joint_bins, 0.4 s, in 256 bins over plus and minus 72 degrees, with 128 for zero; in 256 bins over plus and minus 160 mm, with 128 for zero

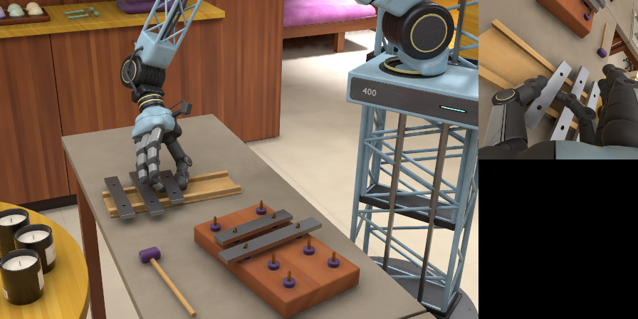R joints 45 50 -5 102 -121 -63 81, 609 -326 44, 40 63 -66, 88 -8 47, 100, tips 0 -33 175, 30 90 178, 0 90 178, -30 3 173. Torso joints 537. Camera 1542 512 682, -74 -52 -43, -57 82 0

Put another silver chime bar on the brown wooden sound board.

127 117 130 138 134 134 133 143 128 128 128 128 128 128 128 128 128 128 128 128 129
